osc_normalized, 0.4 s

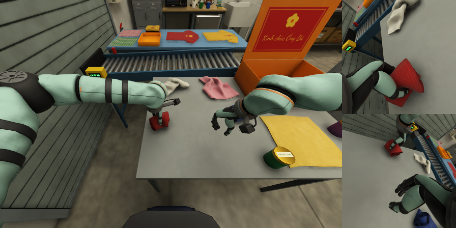R 437 -185 110, -22 -14 -97, 79 55 -26, 26, tips 12 20 104, 17 59 105, 3 59 105. L 534 57 29, -30 -14 -94, -86 -39 33, 20, tips 12 -21 104, 18 -55 106, 3 -54 106. Base. Head 0 36. Camera 213 -1 474, 64 0 -77, 0 -100 0

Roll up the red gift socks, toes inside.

[0.000, 0.000, 0.000, 0.000, 0.000, 0.000, 0.36, 0.000, 0.000, 0.000, 0.000, 0.000, 0.000, 0.000, 0.000, 0.000, 0.018, 0.006, 0.022, -0.095, 0.210, 0.027, 0.87, 0.003, 0.007, 0.001, 0.000, 0.000, 0.000, 0.000, 0.000, 0.000, 0.000, 0.000, 0.000, 0.000, 0.000]
